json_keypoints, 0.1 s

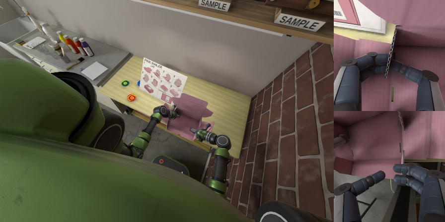R 400 -48 96, 23 34 -91, 1 -94 -34, 14, tips 0 -16 129, 12 15 131, -12 15 131. L 515 172 21, 54 4 -84, -2 -100 -5, 0, tips 0 7 127, 12 -7 130, -12 -9 132. Base. Camera 86 28 916, 42 21 -88, 45 -90 0
{"right": {"points": [371.9, -88.6, 205.2, 399.4, -32.1, 101.6, 400.0, -64.3, 89.8], "thumb": [0.0, -16.1, 129.1], "index": [11.5, 15.4, 130.9], "middle": [-11.5, 15.2, 130.8]}, "left": {"points": [450.2, 167.2, 121.7, 514.7, 161.5, 20.2, 515.1, 181.5, 21.3], "thumb": [0.0, 6.6, 127.5], "index": [11.5, -7.5, 129.7], "middle": [-11.5, -8.7, 131.6]}, "base": [0.0, 0.0, 0.000]}

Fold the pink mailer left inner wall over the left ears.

{"right": {"points": [407.9, -88.9, 195.2, 424.0, -31.5, 89.6, 424.4, -63.8, 77.7], "thumb": [0.0, -16.0, 128.9], "index": [11.5, 15.5, 130.7], "middle": [-11.5, 14.8, 131.2]}, "left": {"points": [450.5, 167.5, 118.1, 514.0, 161.7, 15.9, 514.3, 181.7, 17.0], "thumb": [0.0, 2.9, 127.2], "index": [11.5, -2.9, 128.6], "middle": [-11.5, 3.5, 122.3]}, "base": [-0.1, 0.0, 0.000]}
